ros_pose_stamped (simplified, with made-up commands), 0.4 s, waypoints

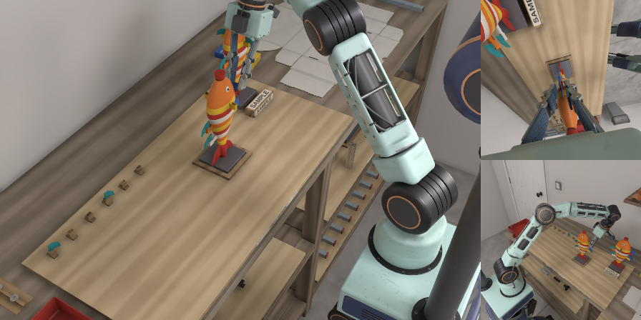R 553 -195 228, 1 33 -94, -100 2 -1, 20. Base. Camera -76 821 1121, 37 -61 -70, -85 -52 0
pose: {position: {x: 0.5531, y: -0.1954, z: 0.2281}, orientation: {x: -0.691, y: 0.702, z: 0.116, w: 0.123}}
gripper: {position: 0.0200}
base: {forward: 0.0000, left: 0.0000, turn_left: 0.000}

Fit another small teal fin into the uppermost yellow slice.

pose: {position: {x: 0.5421, y: -0.1922, z: 0.2495}, orientation: {x: -0.701, y: 0.694, z: 0.112, w: 0.118}}
base: {forward: -0.0001, left: 0.0001, turn_left: 0.000}
